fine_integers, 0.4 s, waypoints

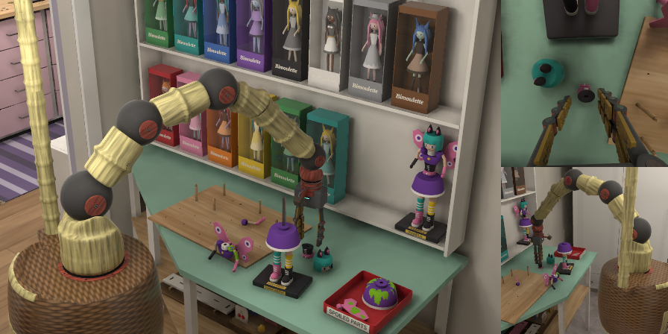R 725 69 847, 0 0 -100, -57 82 0, 54. Base. Camera -323 -1654 2064, 40 81 -44, 90 -44 -1
72505,6858,84662,9323,-29977,6,5353,0,0,0

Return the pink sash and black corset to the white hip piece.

72229,7033,80228,9322,-29979,2,5355,-1,-2,-1
